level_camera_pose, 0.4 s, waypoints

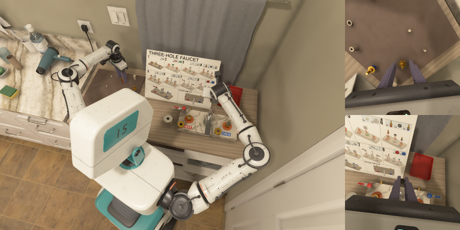R 211 942 660, 8 86 50, 99 1 -17, 13. L -336 1071 903, 0 100 0, -70 0 71, 46. Base. Camera 1115, -1 86 50, 100 1 0
R553735415508586550599501483013 L416768476500600500430500571046 B500500500

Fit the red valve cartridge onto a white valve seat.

R582737436521585548592500460000
